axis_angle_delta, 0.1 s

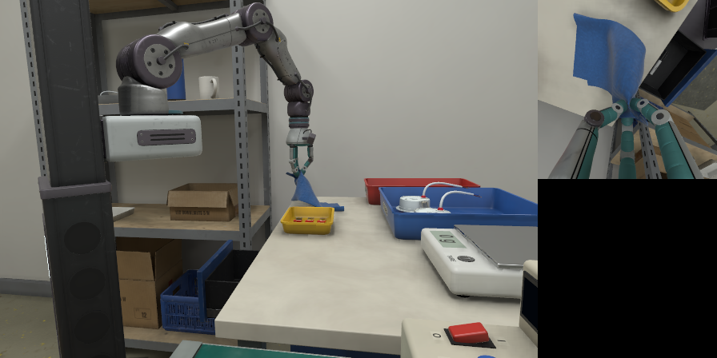R 493 63 857, -1 0 -100, -70 72 1, 3, tips 0 -6 124, 9 5 126, -7 4 124. Camera -153 -757 987, 54 83 -14, 83 -55 -3

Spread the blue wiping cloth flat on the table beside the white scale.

position: 0.5 0.5 -0.5; rotation: -0.96 -0.28 0.00 0.1; gripper: 0.0; thumb: 0.0 0.5 -0.2; index: -0.8 -0.5 -0.4; middle: 0.4 -0.3 -0.2
